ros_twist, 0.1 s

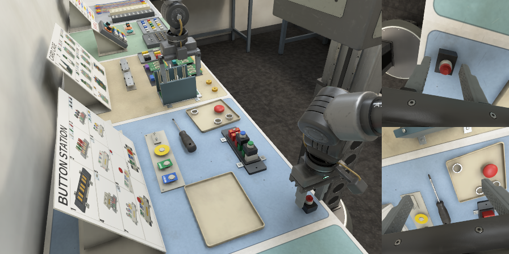R 467 -196 171, 0 0 -100, -100 7 0, 110. L 334 322 34, -1 0 -100, 100 -4 -1, 46. Base. Camera 723 616 617, -25 -74 -62, -92 37 -8

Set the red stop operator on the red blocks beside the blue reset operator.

right_twist: {linear: {x: 0.000, y: 0.000, z: 0.000}, angular: {x: 0.00, y: 0.00, z: 0.00}}
right_gripper: {position: 0.110}
left_twist: {linear: {x: 0.000, y: -0.001, z: -0.048}, angular: {x: 0.00, y: 0.00, z: 0.00}}
left_gripper: {position: 0.046}
cmd_vel: {linear: {x: 0.000, y: 0.000}, angular: {z: 0.00}}
